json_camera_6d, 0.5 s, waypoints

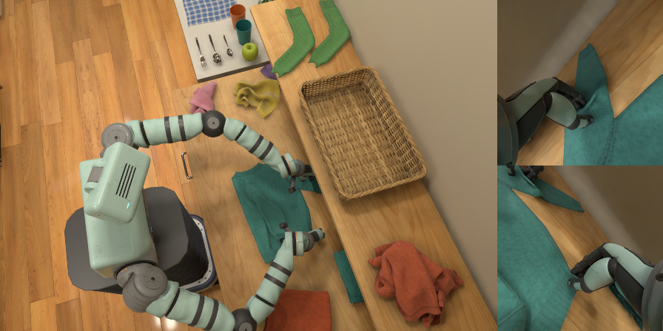R 234 269 1305, 3 38 93, 92 -37 12, 8, tips 12 25 105, 18 45 106, 3 47 105. L 232 52 1393, 4 38 93, -96 28 -7, 22, tips 12 -21 105, 18 -55 106, 3 -56 105. Base. Camera 2130, -4 -38 -93
{"right": {"position": [0.234, 0.269, 1.305], "rotation": [-0.387, -0.849, 0.361, 0.922, -0.370, 0.119], "gripper": 0.008, "thumb": [0.012, 0.025, 0.105], "index": [0.018, 0.045, 0.106], "middle": [0.003, 0.047, 0.105]}, "left": {"position": [0.232, 0.052, 1.393], "rotation": [0.283, 0.884, -0.372, -0.958, 0.277, -0.073], "gripper": 0.022, "thumb": [0.012, -0.021, 0.105], "index": [0.018, -0.055, 0.106], "middle": [0.003, -0.056, 0.105]}, "base": [0.000, 0.000, 0.000]}

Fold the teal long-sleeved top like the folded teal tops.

{"right": {"position": [0.235, 0.270, 1.309], "rotation": [-0.387, -0.849, 0.360, 0.922, -0.369, 0.120], "gripper": 0.000, "thumb": [0.014, 0.039, 0.101], "index": [0.017, 0.036, 0.103], "middle": [0.004, 0.038, 0.104]}, "left": {"position": [0.228, 0.055, 1.397], "rotation": [0.285, 0.883, -0.374, -0.958, 0.276, -0.077], "gripper": 0.003, "thumb": [0.012, -0.030, 0.105], "index": [0.018, -0.043, 0.106], "middle": [0.004, -0.046, 0.105]}, "base": [0.000, 0.000, 0.000]}
